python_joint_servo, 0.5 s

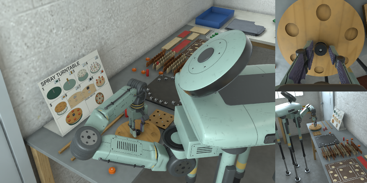R joints -7 109 69 135 -119 -91 -65, 348 -279 68, -1 0 -100, -91 -41 0, 37. Torso joints 604. Base. Camera 468 742 992, -10 -82 -56, -99 12 -1
arm.servo_j([-0.129, 1.900, 1.198, 2.354, -2.070, -1.585, -1.138])
arm.gripper.move(0.037)
torso.move(0.604)
base.move(0.000, 0.000, 0.000)

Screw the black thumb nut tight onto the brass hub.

arm.servo_j([-0.139, 1.912, 1.202, 2.355, -2.069, -1.569, -2.303])
